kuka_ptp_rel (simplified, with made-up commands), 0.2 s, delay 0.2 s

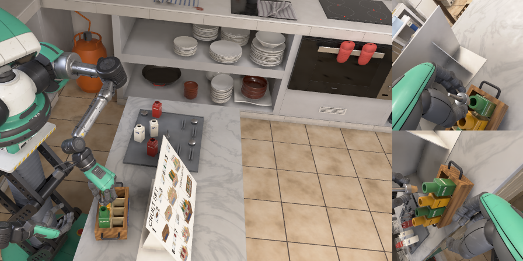R joints -50 66 22 125 120 -37 52, 323 -194 139, -2 100 -7, 68 -4 -74, 30, tips 15 24 125, 21 70 125, 4 69 125, -12 70 122, -28 72 109. L joints 104 3 -105 96 63 -75 94, 440 -136 193, 0 1 -100, -99 10 0, 18, tips 14 -28 124, 25 -61 126, 6 -61 125, -10 -43 56, -22 -42 51. Torso joints 352. Base. Camera 917 -818 1232, -19 73 -66, 94 32 9

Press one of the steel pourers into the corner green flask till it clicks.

R: PTP_REL {A1 -0.16, A2 0.10, A3 0.41, A4 0.24, A5 -0.12, A6 -0.01, A7 0.41}
R: GRIP(30.3)
L: PTP_REL {A1 0.34, A2 0.10, A3 0.00, A4 0.07, A5 0.30, A6 0.09, A7 -0.08}
L: GRIP(2.8)
L: SET_thumb({thumb_x -0.9, thumb_y 6.7, thumb_z 2.9})
L: SET_index({index_x 0.3, index_y -2.9, index_z 0.9})
L: SET_middle({middle_x -0.1, middle_y -3.8, middle_z 1.6})
SET_torso({t1 -1.7})
